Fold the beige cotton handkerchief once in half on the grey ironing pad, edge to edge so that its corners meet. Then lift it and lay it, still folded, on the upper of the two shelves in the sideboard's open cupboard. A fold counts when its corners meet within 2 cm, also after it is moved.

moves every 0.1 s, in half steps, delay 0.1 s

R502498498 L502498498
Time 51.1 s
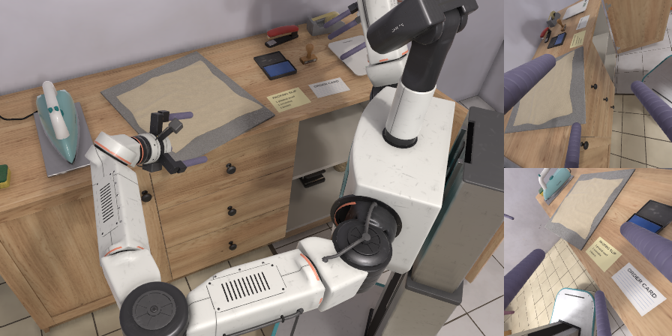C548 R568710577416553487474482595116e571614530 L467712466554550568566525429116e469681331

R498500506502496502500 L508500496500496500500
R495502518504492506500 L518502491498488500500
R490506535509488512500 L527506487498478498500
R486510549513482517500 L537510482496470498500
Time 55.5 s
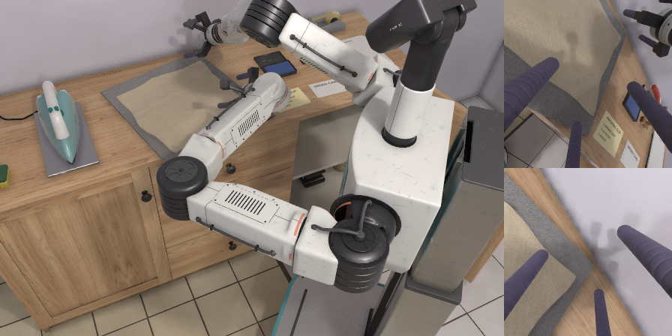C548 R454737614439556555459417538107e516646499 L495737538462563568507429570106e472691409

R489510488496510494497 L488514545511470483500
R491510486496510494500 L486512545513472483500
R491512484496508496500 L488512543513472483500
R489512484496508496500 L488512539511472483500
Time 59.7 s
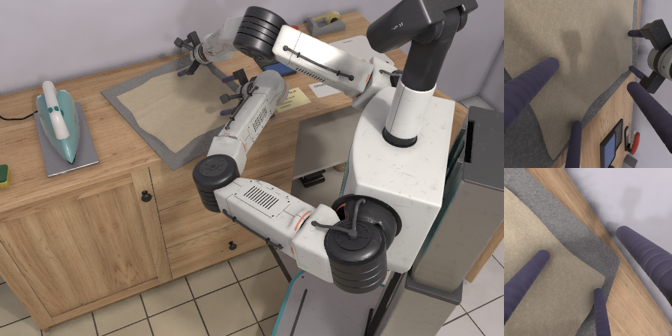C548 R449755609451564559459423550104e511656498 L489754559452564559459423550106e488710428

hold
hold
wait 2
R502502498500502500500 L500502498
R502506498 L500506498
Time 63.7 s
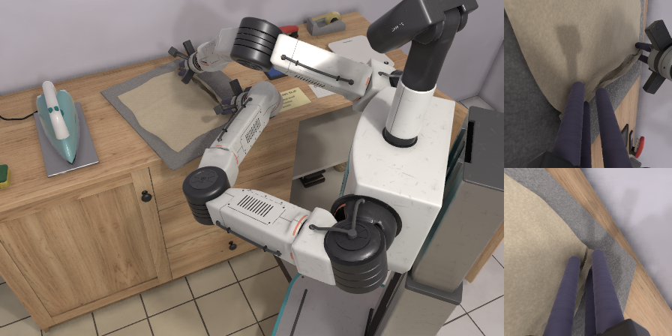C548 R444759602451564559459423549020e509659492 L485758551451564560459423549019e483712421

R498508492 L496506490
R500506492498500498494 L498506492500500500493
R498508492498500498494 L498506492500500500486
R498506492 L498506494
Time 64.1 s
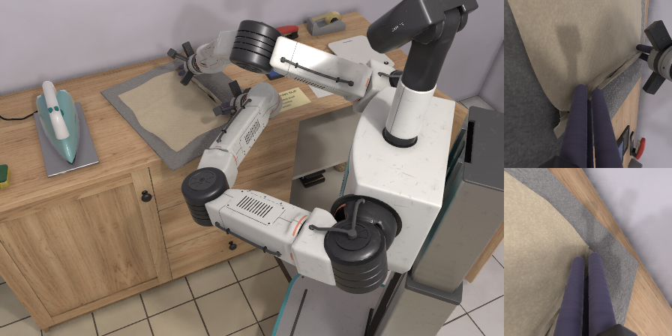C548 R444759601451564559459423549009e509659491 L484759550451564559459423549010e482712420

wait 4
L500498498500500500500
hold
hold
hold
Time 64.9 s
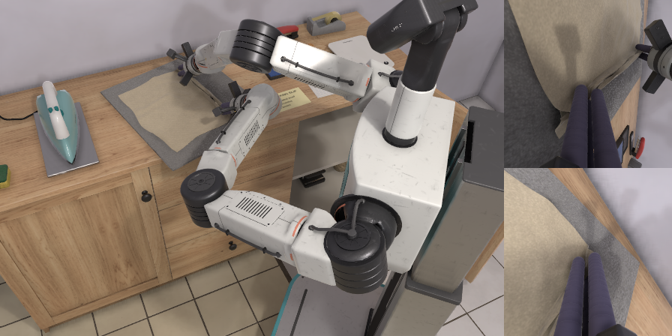C548 R444759600452564559459424550009e509659491 L484759550451564560460423549009e482712420

L500502498500500496500
L500504496500500494510
L500506496500500496504
L500504496500500498516
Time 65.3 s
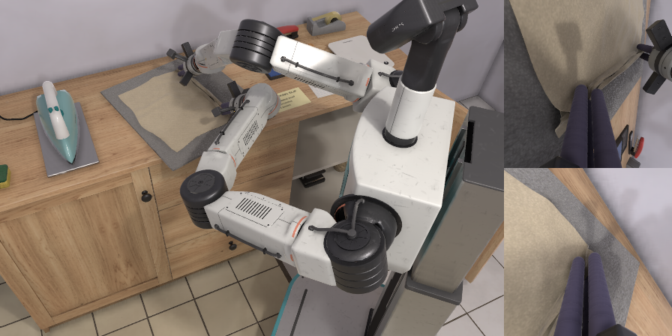C548 R444759600452564559459424550009e509659491 L484759550453564560458424549011e482713419

L502506500
L504502506500500498524
L506500508
L504506506498498498515
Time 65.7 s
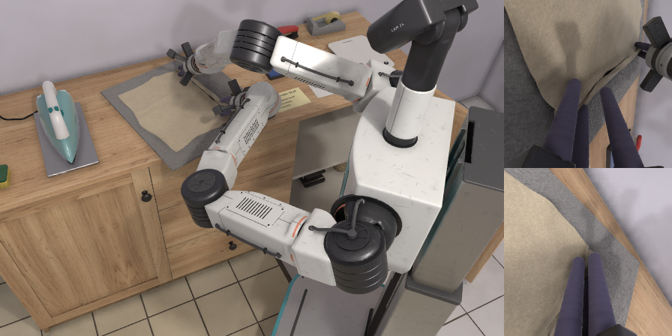C548 R444759600452564559459424550009e509659491 L485758551453564561458423548036e482713420

L506504510
L504506508498498498513
L506504510
L506506508500500498513
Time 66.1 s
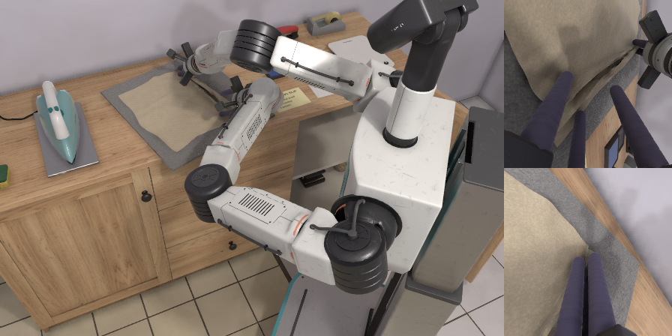C548 R444759600452564559459424550009e509659491 L486757553452565559458424549060e484712423

L508504510
L504506508500500496513
L507504512
L506506508500498496513
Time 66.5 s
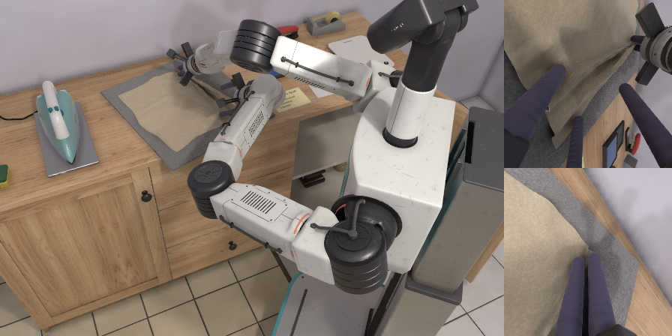C548 R444759600452564559459424550009e509659491 L487755556452565560458424550085e486711425

L509502512
L506506510502500496509
L509502512
L506502508
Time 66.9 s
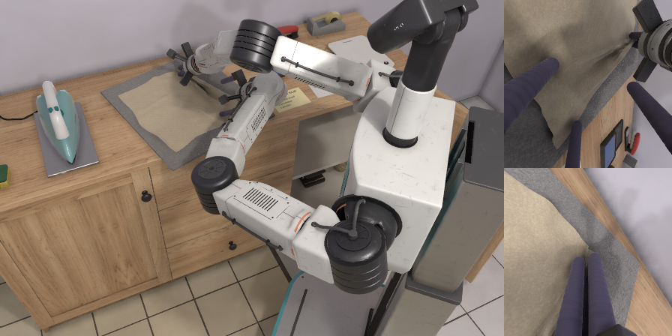C548 R444759600452564559459424550009e509659491 L489754558452565559458424550106e488710427

L506496508
L504490504504500498500
L500482498508500504500
R502506496500500500500 L498478494512500509506
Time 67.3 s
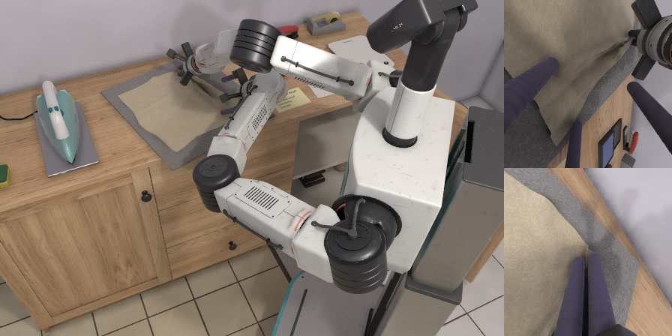C548 R443759600452565559459424550009e509659491 L490754559453565559458424549106e488710428

L496474492515500515500
L498470492517500519504
L500474492515500517500
L500482494511500512500
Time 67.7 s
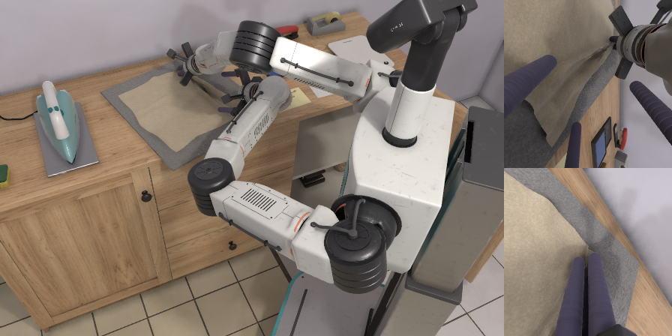C548 R444759600451564559459423550009e508660490 L489748558446553566466415541113e486709425

R502506498 L500490496506500506500
hold
hold
hold
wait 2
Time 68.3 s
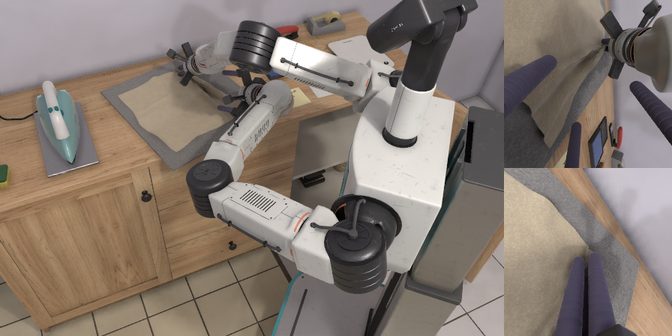C548 R443759600451564559459423550009e508660490 L489746557444546569471411536113e485709424

hold
L500500500
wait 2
L502498498
L502498498500500500488
L504502498
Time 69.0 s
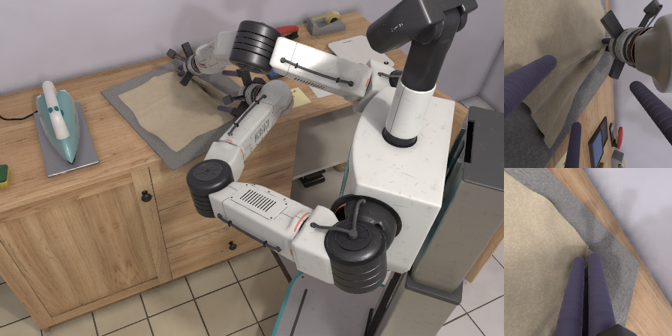C548 R443759600451564559459423550009e508660490 L489746558444546568471411536113e485710424

L506506498502498502500
L508506498
L508506500502500502487
L508506500
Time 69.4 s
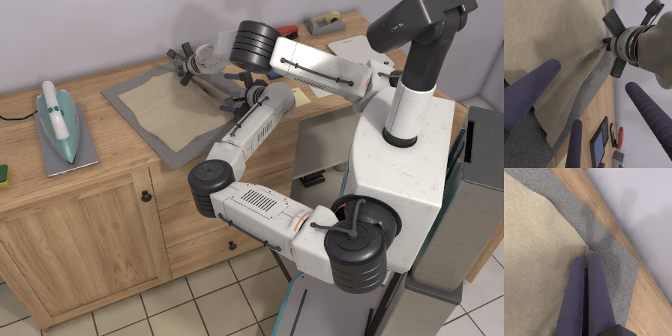C548 R443759600451564559459423550009e508660490 L490748558443545568471411535096e486710425

L508506500502500500500
L508506500502500502500
L508506498502500502500
L508506498502500500490
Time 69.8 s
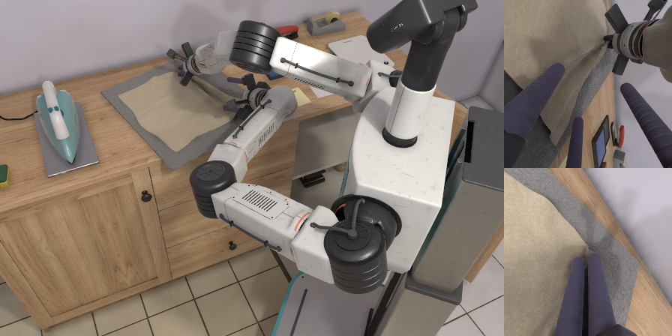C548 R443759600451564559459423550009e508660490 L491750558442544569472410534088e486712425

L506508500
L506508500502500502500
L506508498e506518498
L506508498e506520498
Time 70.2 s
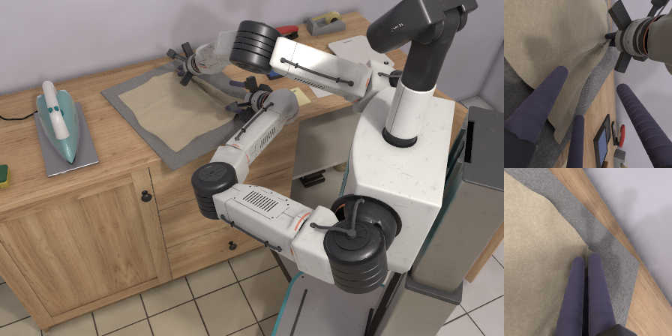C548 R443759600451564559459423550009e508660490 L493752558442543570473409533078e487713426

L502508498e506520498
L502508498
L500508498
L500510498
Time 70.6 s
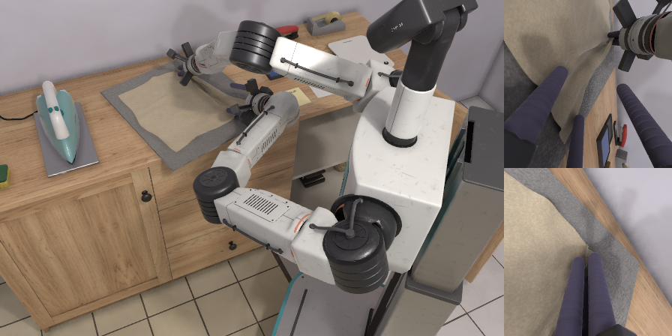C548 R443759600451564559459423550009e508660490 L493754558442543570473409533078e488717425

L502510498e506518498
R502498498500500500500 L500498498e500502498
hold
hold
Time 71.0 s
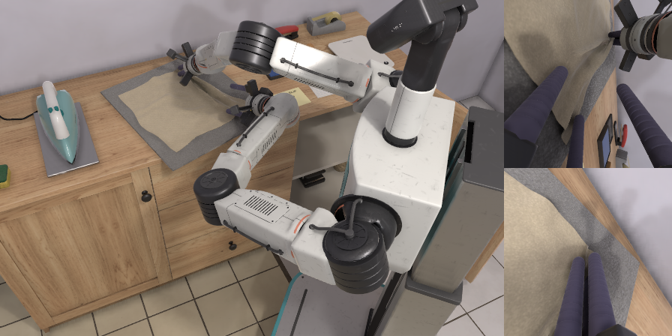C548 R443759600451564559459423550009e508660490 L493754558442542570473409532078e489718425

R502498498
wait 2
L502502498
L502506498
hold
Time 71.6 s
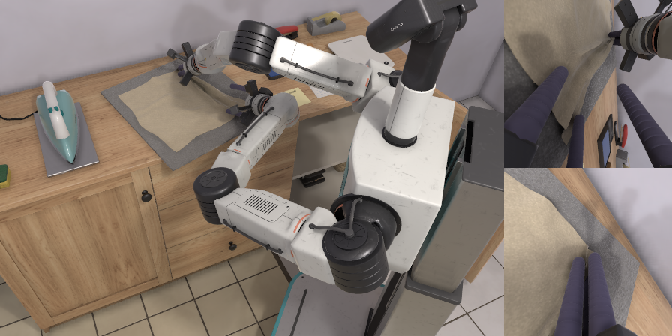C548 R443759600451564559459423550009e508659490 L493754558442542570473409532078e489717425

L502506498
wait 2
L500508496498500500495
L500508494498502500491
L498510492
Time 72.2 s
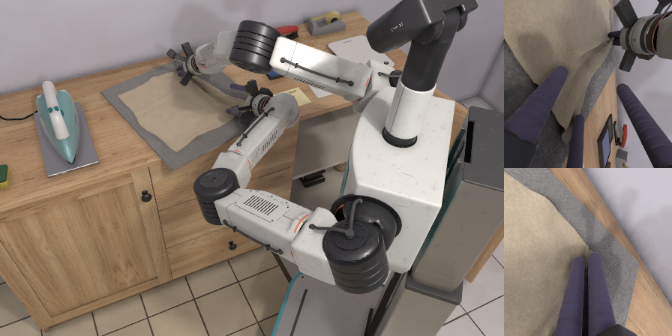C548 R444759600451564559459423550009e508660490 L493754558442542570473409532078e489717425

L496506492498500500495
L496508492
L496506492498500500495
L496508492
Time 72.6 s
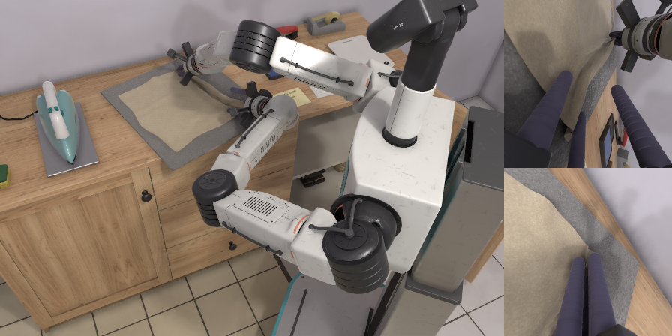C548 R444759600451564559459423550009e508659490 L493755557443542570473409533058e488718424

L496506492498500500496
L494508492
L494506492498498500495
L494508492
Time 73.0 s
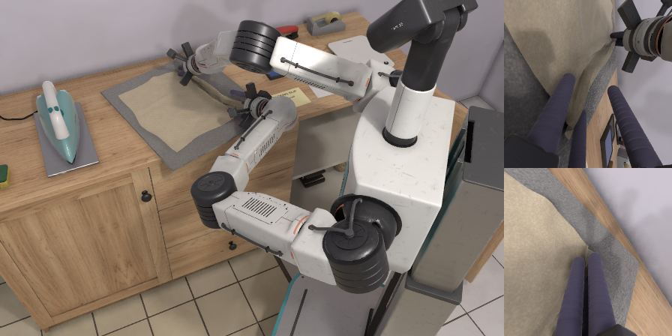C548 R444759600451564559459423550009e508659490 L492756556443542570473409533049e487718423

L496506492498500500495
L494508490
L494506492498500500496
L496508492
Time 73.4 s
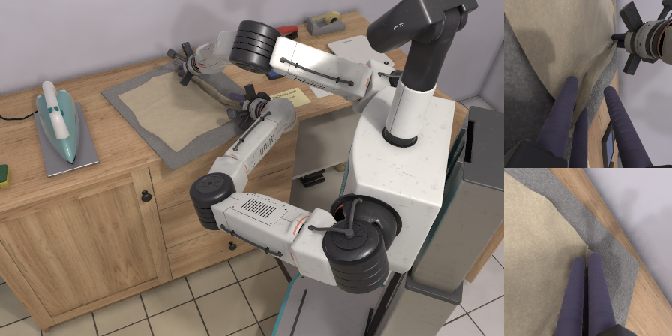C548 R444759600451564559459423550009e508659490 L491757555443542570473409533039e487718422

L496506494500498500495
L496508492
L496506492498500500495
L494508492
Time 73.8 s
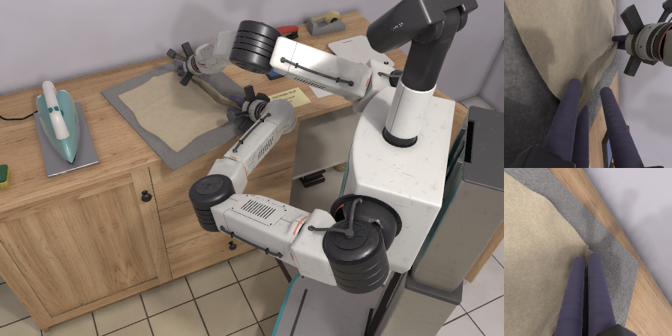C548 R444759600451564559459423550009e508659490 L491757554443542570473409532029e486719421

L494506492498500500495
L494508492
L496506492498498500496
L494506492
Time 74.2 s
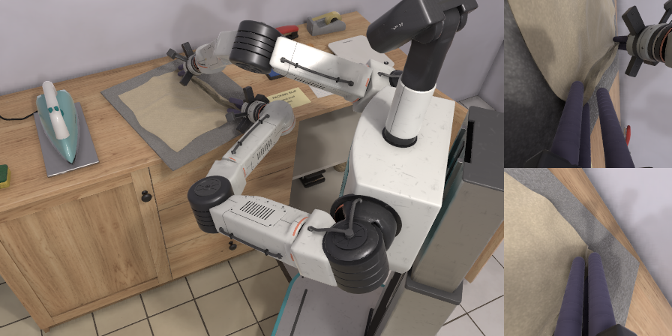C548 R444759600451564559459423550009e508659490 L490758554443542571473409533019e485719420

L494506492498500500495
L494508490
L494506492500498500486
L496506492
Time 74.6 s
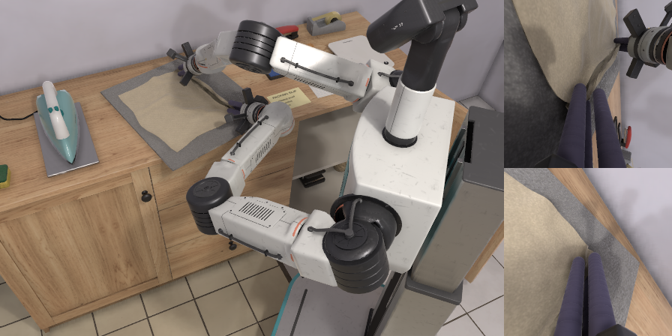C548 R444759600451564559459423550009e508659490 L489758553443542570473409533010e485719419

L496506494
L496506496498500500500
hold
hold
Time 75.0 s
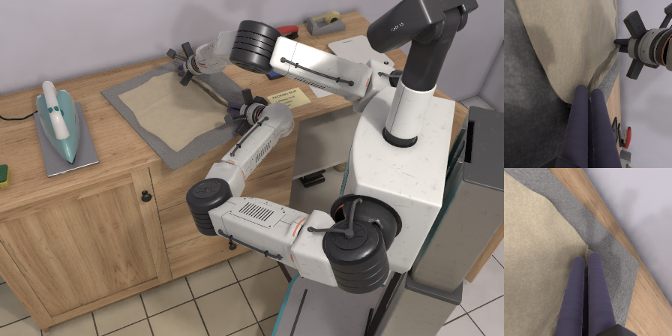C548 R444759600451564559459423550009e508659490 L489758552443542571474409532008e485720419

hold
hold
hold
hold
hold
hold
hold
hold
hold
hold
hold
hold
hold
hold
hold
hold
hold
hold
hold
hold
hold
hold
hold
hold
hold
hold
L498506496
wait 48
L500498498500500500500
hold
hold
hold
hold
L502498498
hold
hold
hold
L498502496500498496510
L498504496500498494504
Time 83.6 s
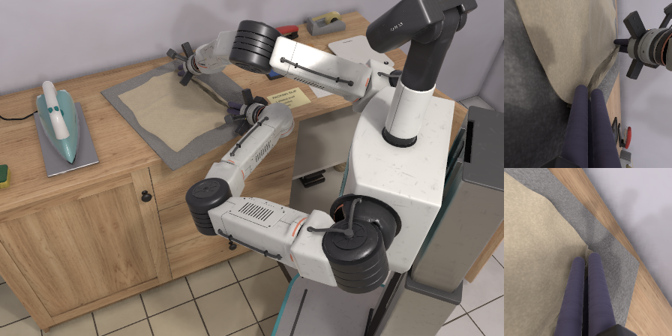C548 R443759600451564559459423550009e508659490 L489758552443542571474409532008e485719419

L498504496
hold
hold
L500506498500500498514
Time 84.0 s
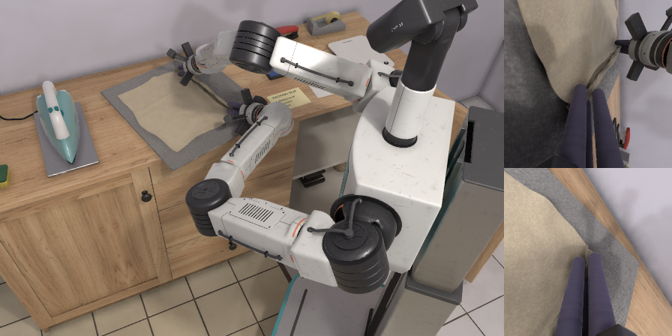C548 R444759600451564559459423550009e508659490 L489758552443543570472410532012e485720419

L502504502
L506500506500498498526
L504504506498498498500
L504506506498498498514
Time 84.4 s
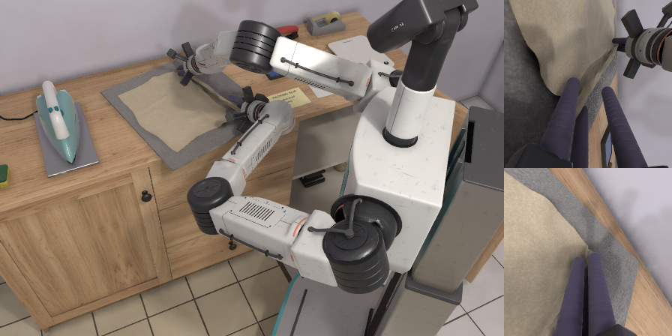C548 R444759600451564559459423550009e508660490 L490757554443542571471409531038e485720420

L506504508
L504506506498498498514
L506502510
L504506506500500496515
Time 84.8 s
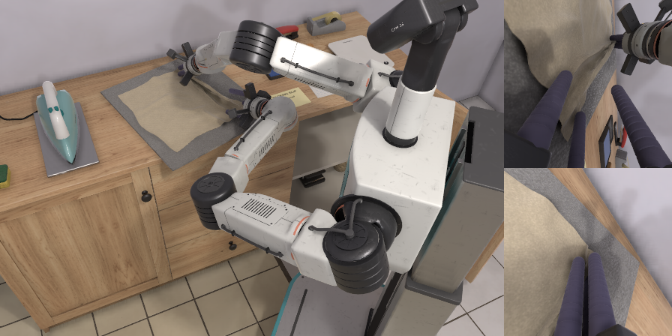C548 R444759600451564559459423550009e508660490 L492755556443542570472409531063e487719422

L506502508
L504506506498498496510
L506502510
L506502508
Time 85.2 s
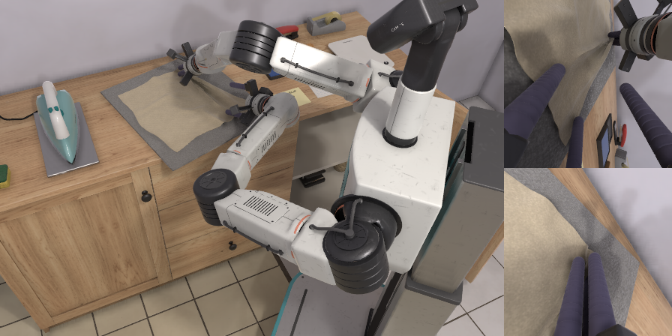C548 R444759600451564559459423550009e508660490 L493754558442543570472410532086e488718425

L506496506
L502488502
L500478500
L502476498500500496487
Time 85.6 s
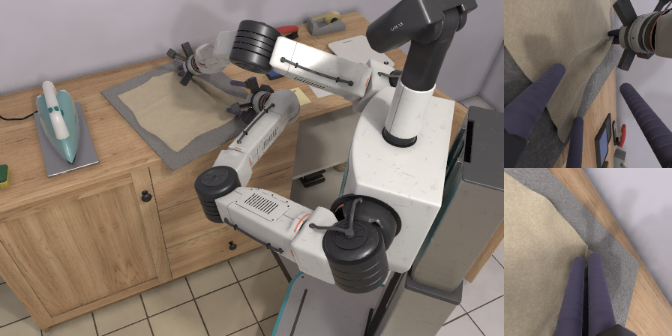C548 R444759600451564559459423550009e508659490 L494753559443543570471410532087e489717426

L502484498492500492500
L502494498486500491475
L504500500481500489500
L504504498481502487495
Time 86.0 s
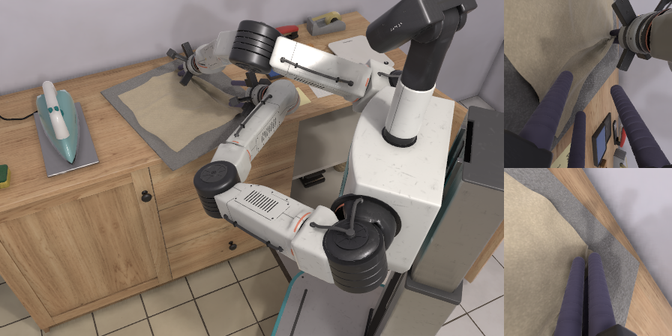C548 R443759600451564559459423550009e508659490 L494750559445552566466415539062e489714427

L504500498485502489500
L502500498490500492500
hold
hold
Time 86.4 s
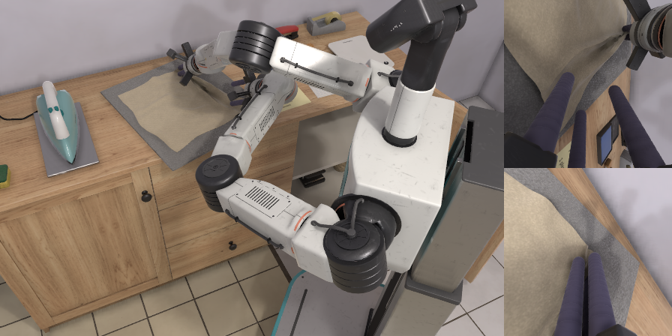C548 R443759600451564559459423550009e508659490 L495751560450562560460422548056e490711430

hold
L500500498
L502504500
L504508500
L504508500
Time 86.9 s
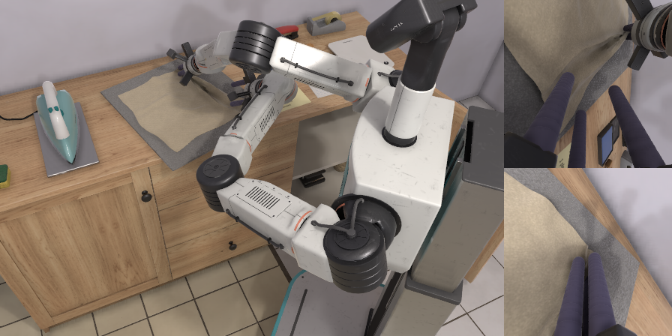C548 R443759600451564559459423550009e508659490 L495752560450562560460422548056e491711430

L502508500
L502508500
L502508498
L502508498
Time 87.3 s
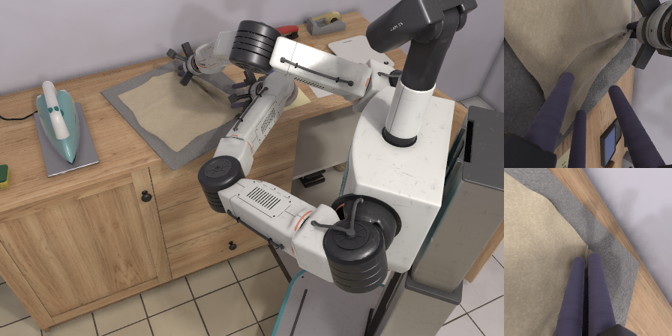C548 R443759600451564559459423550009e508659490 L495754560450562560460422548056e491713430

L502510498
L502510498
L502508498
L500508498
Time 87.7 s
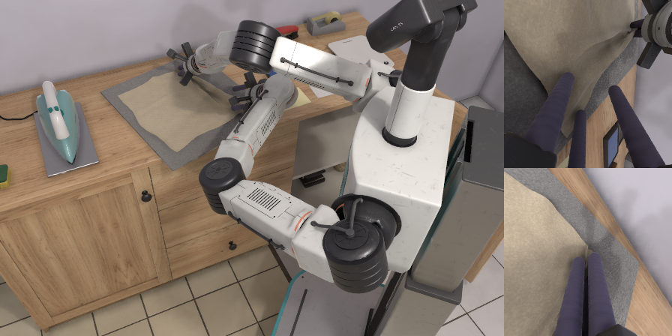C548 R444759600451564559459423550009e508659490 L495757560450562560461422548056e492714430

L500514498
L500498498500500500500
hold
hold
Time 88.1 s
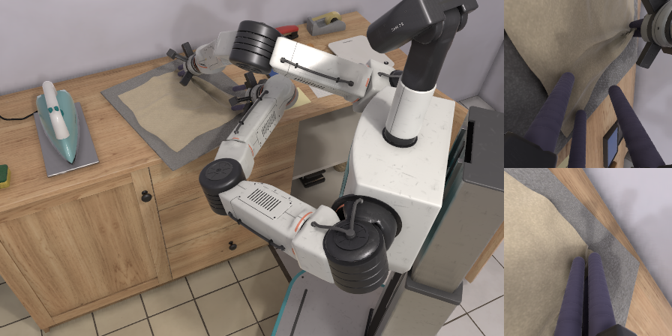C548 R443759600451564559459423550009e508660490 L495756560450562561461421547056e492714430

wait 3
L500502496
L500506498
L500508498
hold
hold
